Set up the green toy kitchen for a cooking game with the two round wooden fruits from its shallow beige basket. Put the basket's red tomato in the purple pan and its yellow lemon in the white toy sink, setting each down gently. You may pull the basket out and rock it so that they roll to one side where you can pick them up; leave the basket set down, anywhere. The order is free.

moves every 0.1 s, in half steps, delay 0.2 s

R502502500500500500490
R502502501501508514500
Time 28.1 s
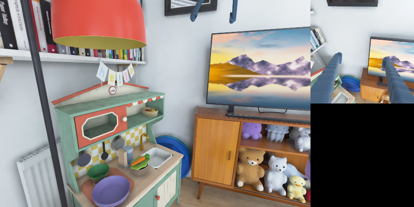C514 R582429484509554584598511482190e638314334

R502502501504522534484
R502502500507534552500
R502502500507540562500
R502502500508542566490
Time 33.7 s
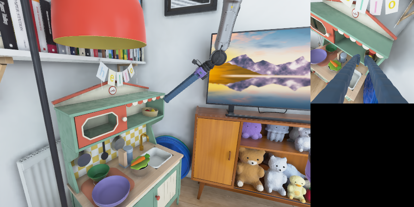C514 R516555506430563534531484594020e601387442

R462574503496530524500
R469566499498528523500
R472556497499524521500
R480538495502518516500
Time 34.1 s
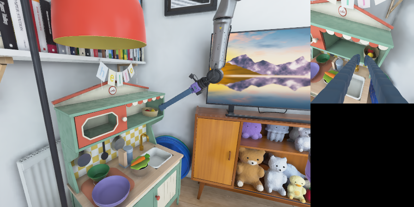C514 R509571508429553546552495585020e590409447

R486524493503512512500
hold
R497504497501502504500
hold
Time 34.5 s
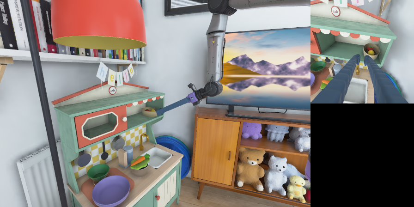C514 R506577507429547553560500580020e583421448

hold
R486500512501500498500
R469498524505498495500
R450498537511496493500
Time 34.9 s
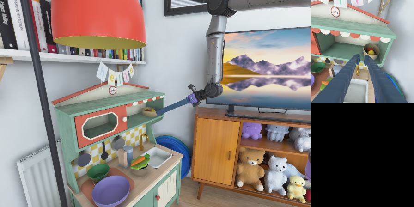C514 R505577508429547553560499580020e582421448

R436498549513494493500
R428496557514494490500
R427496562516494488500
R433502554512494489500
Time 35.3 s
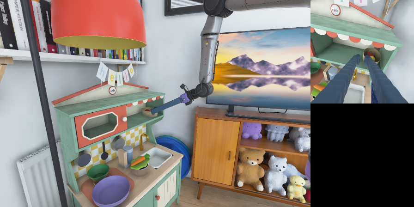C514 R492576518429546554556489582020e576423445

R445512545505496488500
R464522530499498488500
R479528515495500489500
R486530512493502489500
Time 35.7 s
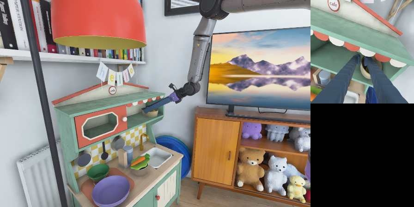C514 R479579528431550553551481584020e571426443

R490528509494502491500
R495516505
hold
hold
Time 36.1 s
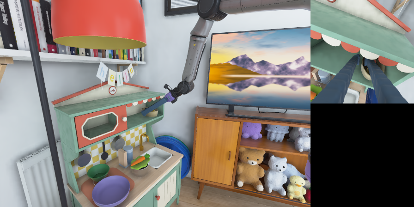C514 R476584530435555551551481584020e569427442

hold
hold
R501500498500500498480
hold
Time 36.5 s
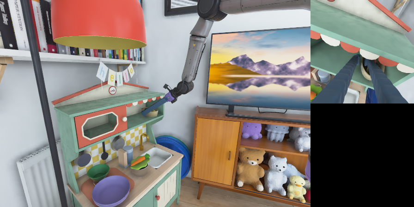C514 R477584530435555552551481584020e568427441

R502500500
hold
hold
hold
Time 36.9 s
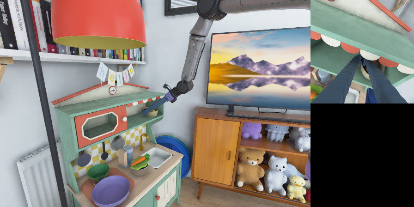C514 R477584530435556551551481584004e568427441

hold
hold
R504500499
hold
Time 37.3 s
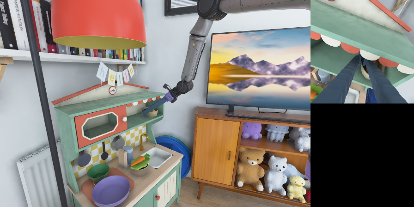C514 R477584530435556552551481584004e568427441

hold
hold
R511494487
R522488474
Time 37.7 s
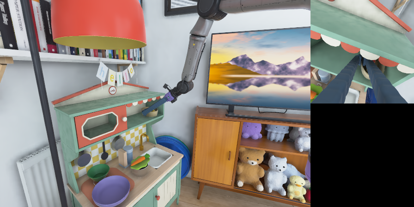C514 R477584530435556551551481584004e568426441

R536484462
R548486453
R558490444
R567494438
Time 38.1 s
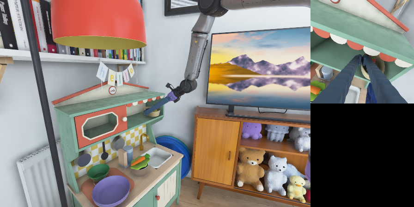C514 R484581522436556552551481584004e570421440

R569494438
R569494438
R567494436
R565494438
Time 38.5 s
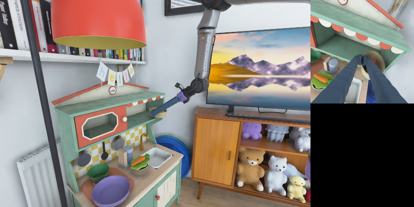C514 R496580511436556552551481584004e573417441

R561496446
R551496454
R536498464
R527500475
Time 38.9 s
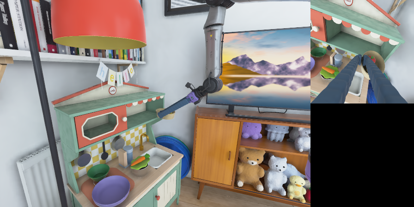C514 R511579497435556552551481584004e578413443

R514500488
hold
R502500500
hold
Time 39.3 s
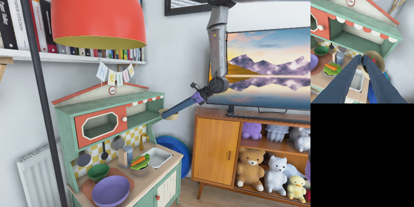C514 R514578494435556552551481584004e580413444

R501498498499498502500
R499484494495496503500
R498464490491492504500
R496442484485486506500
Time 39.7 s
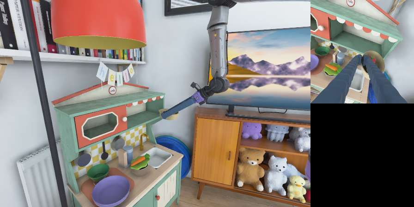C514 R514577493434556550550483585004e582412444

R493426481480482509500
R493414481476480510500
R495408481474478511500
R495408479472476513500
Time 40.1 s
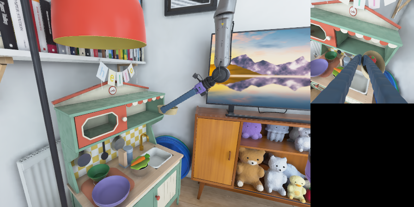C514 R512562490427558536542497591004e594395443

R495412481474476513500
R494412483474476513500
R492410483474478513500
R492410483474478513500
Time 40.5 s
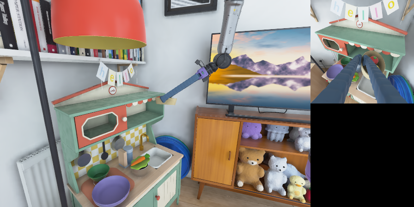C514 R511543486419557512527518595004e607382441

R488412484475476515500
R478426493483472513500
R467442500493468512500
R459472508507470511500
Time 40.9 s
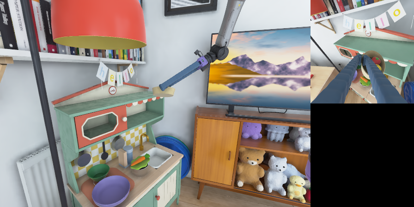C514 R508524483415551488508535593004e613380441

R454498515517474510500
R455512519523476509500
R457514525524476506500
R457514527524478506500
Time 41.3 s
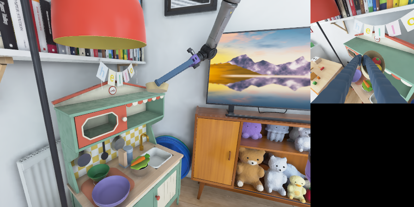C514 R499522486417549473485527595004e608391446

R457516525524478506500
R457518525526478506500
R457516527526478506500
R458516529524478506500
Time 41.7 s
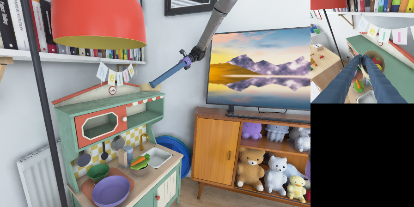C514 R490525492422552465465510593004e601403450

R460518531524478506500
R462522528522480507500
R465524525520484507500
R477532516514490507500
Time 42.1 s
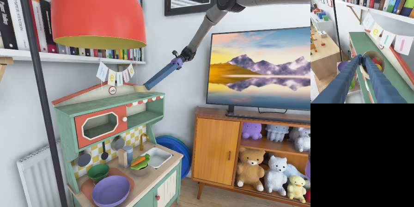C514 R481529498428556460448494585004e594419453

R491538506
R500534502
R504524501
R502512500
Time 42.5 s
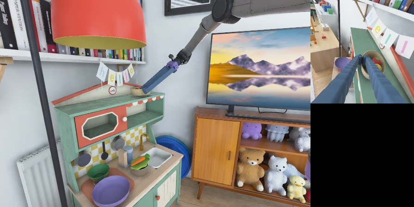C514 R478537500428556460445487582004e592428454

hold
hold
hold
R501502498500500502516
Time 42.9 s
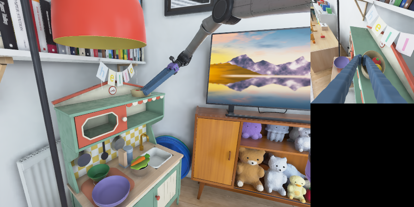C514 R478538501428557461445487583004e592428454

hold
hold
hold
R500498500
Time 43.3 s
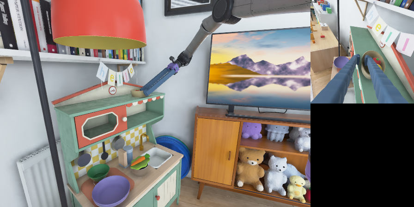C514 R478538500427556461445487583022e592428454

R505484503
R511468503
R520450505500504498500
R524442506497510497500
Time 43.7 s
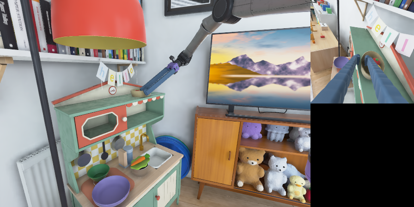C514 R479535501427556461445487583022e592426454

R524456506497520495500
R521482503496528493497
R520492497496532491500
R520494497497532488496
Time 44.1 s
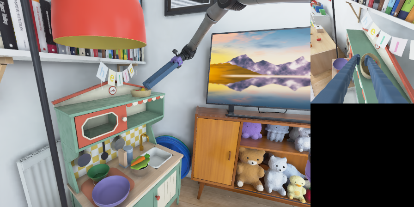C514 R484526503423557470458490590022e597407450

R520494497497532486500
R518494498497532486500
R518494500497532486500
R520494499495532487500
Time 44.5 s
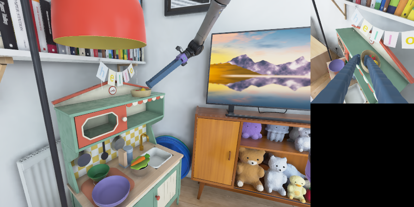C514 R488525503422561489481495598018e600388441

R520494499495532489500
R520494499497532488497
R520494499497534488500
R520494497495534489500
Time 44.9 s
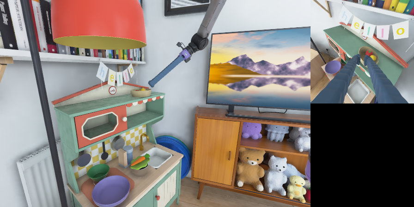C514 R492523503426567505506498600015e599374432

R520496497495530489500
R518498498498526490500
R515498501498520492500
R510498500499514494500
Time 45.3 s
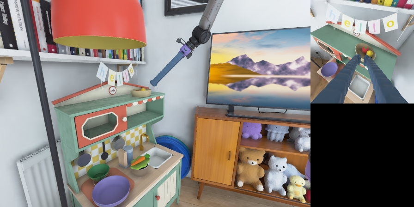C514 R496522503433571520528500596015e597364422

R506500500499508496500
hold
hold
R488504509500500498500
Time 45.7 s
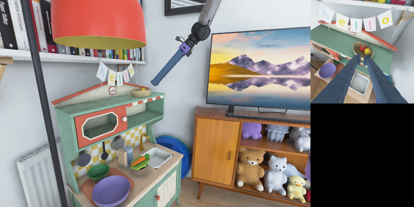C514 R497522503436573524535500594015e596361419

R468506522497500497500
R448510538497500495500
R434514549498502492500
R429514555498502492500
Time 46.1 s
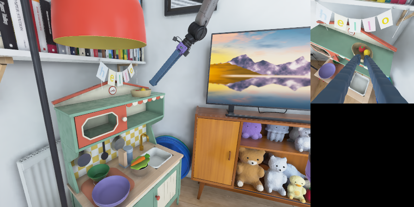C514 R491523508438575522535501594015e592365421

R427512555499502494500
R443520545499502496500
R462528530500502498500
R479528514
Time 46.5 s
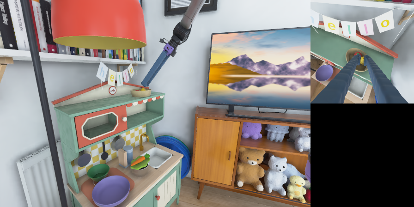C514 R476527519443580520535501594015e582378426

R489524507
R498516500
R501506498502502501497
hold
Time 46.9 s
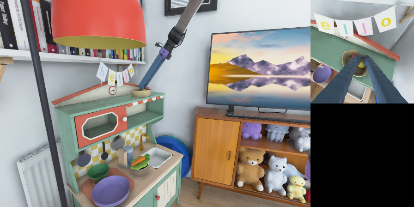C514 R473531521443580520536501593015e580383428

hold
hold
hold
R502506485
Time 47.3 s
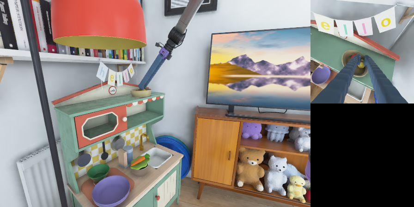C514 R473531521443580522536501593013e579382427

R503506472
R502506460
R504508458
R504508460
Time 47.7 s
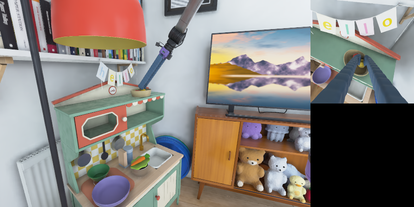C514 R473530517443579522536500593012e579379425

R504506466
R503498481496502501500
R502492493492506502535
R502490500488512503500
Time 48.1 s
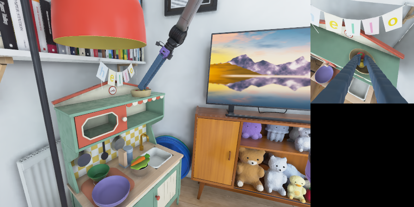C514 R473530511443579522537501593012e579376422

R503492505487516505500
R501496506485518506500
R501498506485518506500
R501500504489516505500
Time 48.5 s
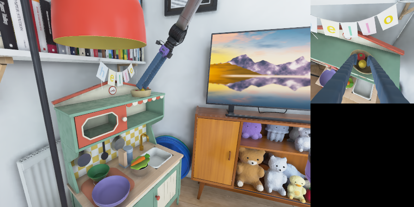C514 R473529512443579521547511588047e580376422

R500500502495510503500
R500500500498506500500
hold
R502500500500500500500
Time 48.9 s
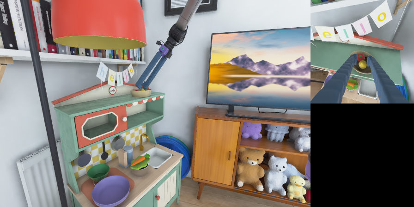C514 R472528512443580521554517583047e579376422

hold
R504500499500500502500
R501504498501498506500
R502510500505498511500
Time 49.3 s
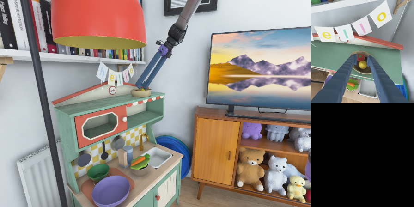C514 R472528512443579521554517583047e579376422

R502514501507498513500
R502514501510496514500
R502516500508496515500
R502524501507498511500
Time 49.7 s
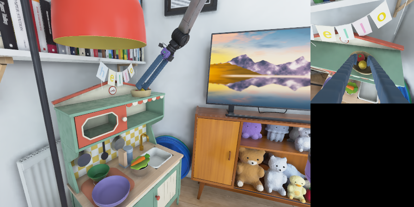C514 R472531512436573524551517584047e581377425

R501526504504500507500
R502526500
R501520498
hold
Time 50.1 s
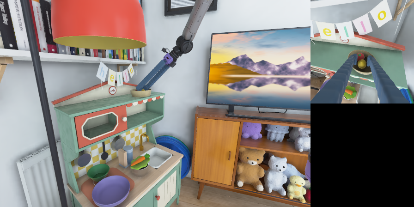C514 R472536513432569525549517585047e581382428

hold
hold
R504500499502498500483
hold
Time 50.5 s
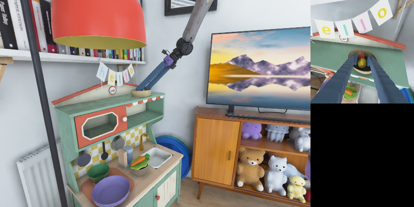C514 R472537513432569525549517585047e581382428

R502500500500500500500
hold
hold
R502490500
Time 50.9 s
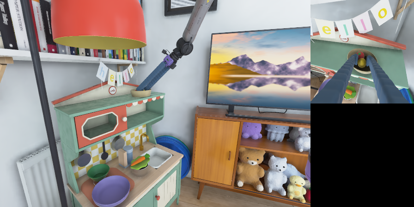C514 R472537513432569525549517586039e581382428

R502474500
R505458497
R508448492
R519448485
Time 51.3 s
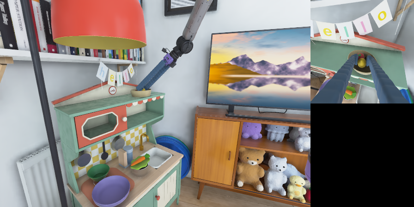C514 R472532513432569526549517586039e582379426

R531454476
R533466473
R527478477
R516490488
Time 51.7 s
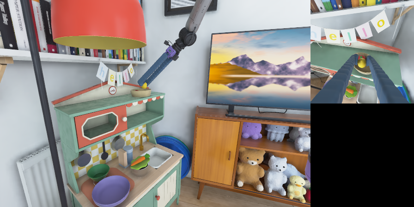C514 R477522509432569526549516585039e586369421

R505498495
hold
R502500500
hold
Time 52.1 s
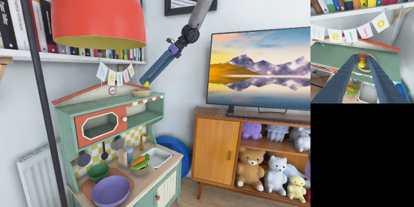C514 R479521507432569525549517586039e587368420

hold
hold
R504500499
hold
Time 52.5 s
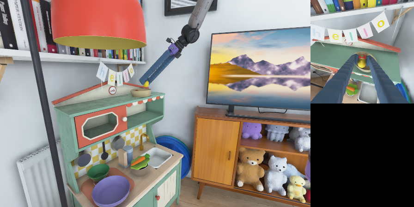C514 R479521507432569525549517586039e588368420

hold
R517502487500502500500
R535506475500506500500
R554508460500508500500
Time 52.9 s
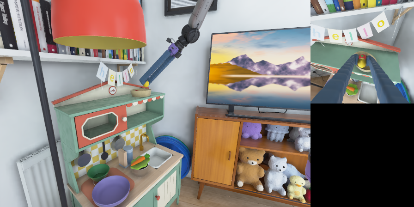C514 R480521506433569526549517585039e588367420

R567514448500510500500
R571534447498510500500
R568556450498510499500
R548580470498508499500
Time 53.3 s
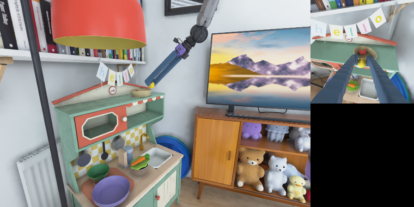C514 R493524497434568531556517581039e592361416

R528598487498508499500
R514608499500506498500
R507608504501504498500
R506604507502504500500
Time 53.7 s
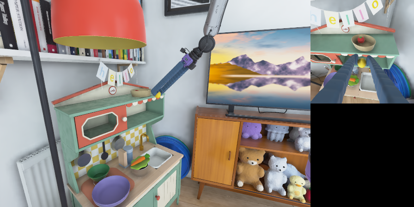C514 R500544493436569534560517578039e588372424

R506604509500506500500
R508606506500506500500
R506606507502506500500
R506606507
